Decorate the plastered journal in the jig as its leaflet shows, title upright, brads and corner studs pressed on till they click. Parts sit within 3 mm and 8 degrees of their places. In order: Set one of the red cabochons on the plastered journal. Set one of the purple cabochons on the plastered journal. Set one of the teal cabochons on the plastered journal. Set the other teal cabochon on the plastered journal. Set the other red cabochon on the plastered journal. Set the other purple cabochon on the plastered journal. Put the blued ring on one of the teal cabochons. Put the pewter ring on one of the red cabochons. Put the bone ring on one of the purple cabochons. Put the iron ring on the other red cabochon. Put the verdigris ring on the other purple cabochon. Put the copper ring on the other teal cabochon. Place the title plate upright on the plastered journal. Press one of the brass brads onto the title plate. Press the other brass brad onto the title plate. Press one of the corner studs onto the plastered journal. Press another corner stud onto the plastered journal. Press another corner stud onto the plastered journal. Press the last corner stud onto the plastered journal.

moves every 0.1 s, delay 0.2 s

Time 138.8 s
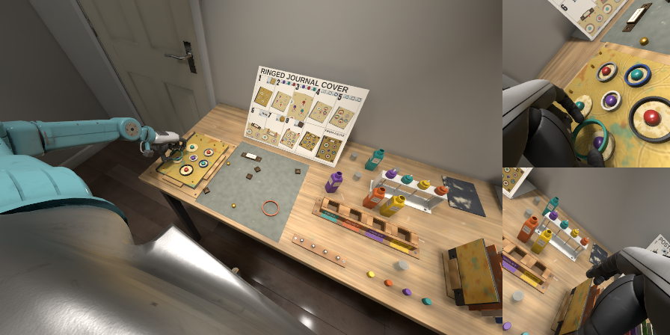C551 R612592259500600500556500583096t515488623i521606624m504606625e609581177 L427638377500600500440500420026t517481607i516425608m506456564e387553303 E534551

L500512499e503505503
L500510500e502505500
L499508500e502509500
L499507500t500491497i501510497m500499499e501509497
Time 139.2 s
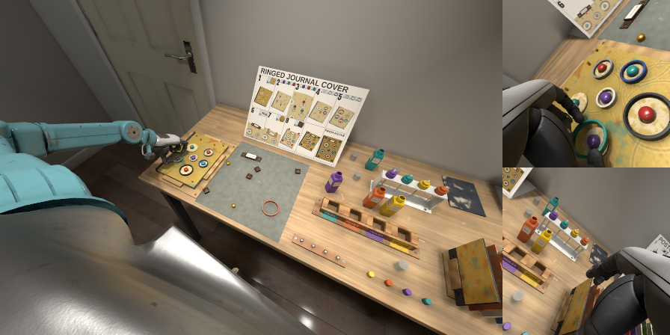C551 R612592259500600500556500583096t515488623i521606624m504606625e609581177 L427642377500600500439500420026t517481607i516425608m506456564e388555304 E534551

L500505500t500497499i501503499m500500499e501506499
L500502500t500501500i500499500m500501500e501502501
Lt499501500i500498500m500501501
Lt499502501i500497500
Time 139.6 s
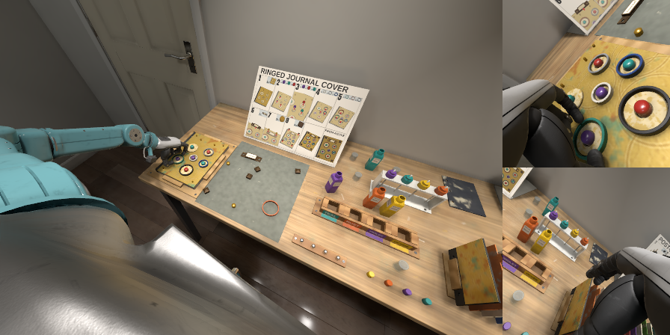C551 R612592259500600500556500583096t515488623i521606624m504606625e609581177 L426644377500600500440500420027t517482607i517425608m506455563e388557303 E534551

Lt500503502i500497501
Lt500504503i499496503
Lm500500505
Lt499502500i499499501m500500506
